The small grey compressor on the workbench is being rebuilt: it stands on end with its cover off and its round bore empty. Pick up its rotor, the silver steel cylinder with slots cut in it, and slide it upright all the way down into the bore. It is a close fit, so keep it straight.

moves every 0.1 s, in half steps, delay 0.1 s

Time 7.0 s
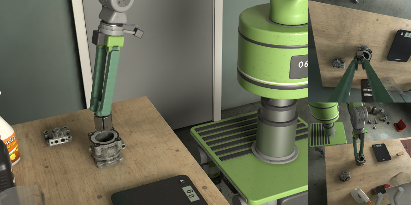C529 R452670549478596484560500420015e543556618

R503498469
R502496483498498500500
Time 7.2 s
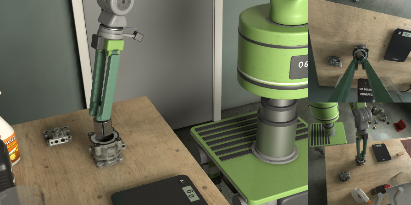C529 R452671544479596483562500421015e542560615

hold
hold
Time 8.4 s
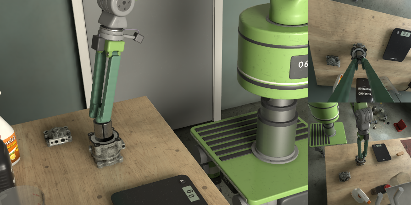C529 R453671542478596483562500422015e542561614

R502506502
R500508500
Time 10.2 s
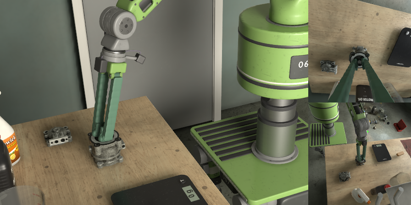C529 R453686542478596483562500422015e540568612

R500498500500500500505
hold
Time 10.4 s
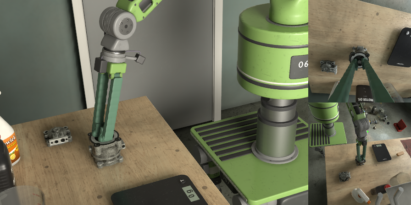C529 R452686542478596483562500422015e540569612

hold
hold
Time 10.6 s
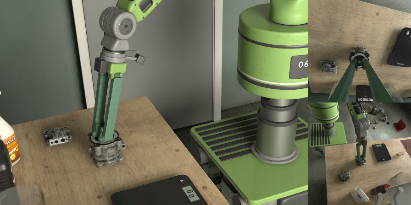C529 R452686542478596483562500422016e540569612

hold
R502504502
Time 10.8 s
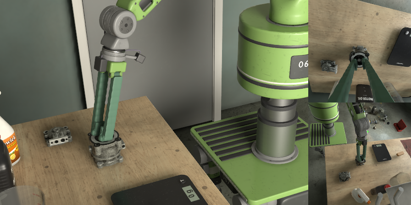C529 R452686542478596482562500422020e540568612

hold
hold
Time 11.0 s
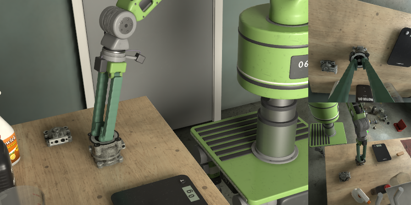C529 R453686542478596483562500422020e540568612

R500490500
R500476500500500500540
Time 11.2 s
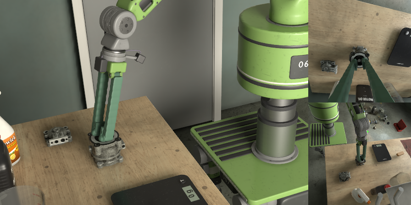C529 R453686542478596483562500422020e540568612

R500456500500500500540
R500442500500500500540
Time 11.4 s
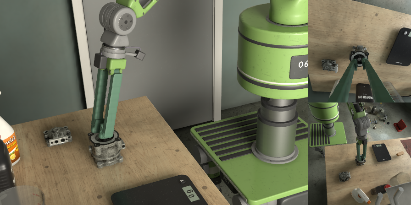C529 R453682542478596483562500422020e540567612

R500434500500500500540
R500432500502500500540
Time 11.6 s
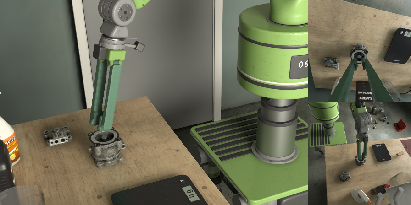C529 R453675542478596482562500422021e541564613

R500442500502500500540
R500458500500500500540
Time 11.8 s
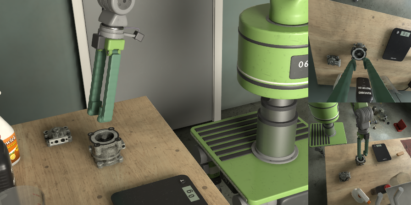C529 R453668542478596483562500422036e543561614

R500472500500500500540
R500482502
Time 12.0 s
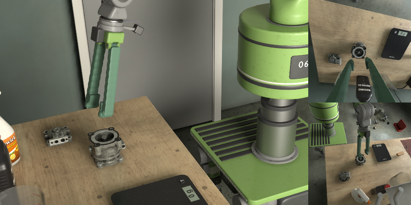C529 R453664542478596483562500422054e543559615

hold
R500498500
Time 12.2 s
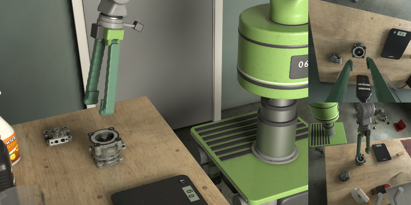C529 R453662542478596483562500422062e544558615

hold
hold
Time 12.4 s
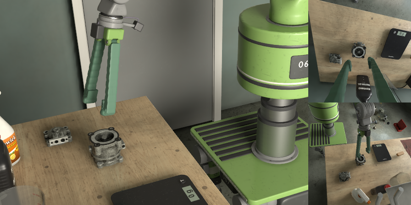C529 R453662542478596483562500422077e544558615

hold
hold
